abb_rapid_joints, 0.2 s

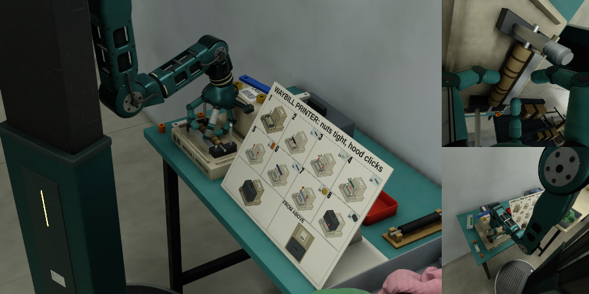R joints 16 -4 110 -4 -89 -170, 317 -66 67, -35 15 -92, -83 41 38, 52, tips 0 -34 139, 30 17 139, -29 17 139. Torso joints 758. Base. Camera -843 -955 994, 68 49 -55, 59 -81 0
MoveAbsJ [15.6,-4.4,110.2,-4.1,-88.9,-170.3], vmax, fine, tool0;
g_MoveTo 51.5;
Set_thumb [0.0,-34.2,139.3];
Set_index [29.6,17.1,139.2];
Set_middle [-29.3,16.9,139.1];
Set_torso [757.8];
Set_base [0.0,0.0,0.0];

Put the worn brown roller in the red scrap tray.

MoveAbsJ [15.6,-4.5,109.4,-4.1,-87.9,-170.2], vmax, fine, tool0;
g_MoveTo 46.0;
Set_thumb [0.0,-29.7,136.3];
Set_index [26.6,15.6,136.2];
Set_middle [-26.3,15.4,136.1];
Set_base [0.1,0.0,0.0];
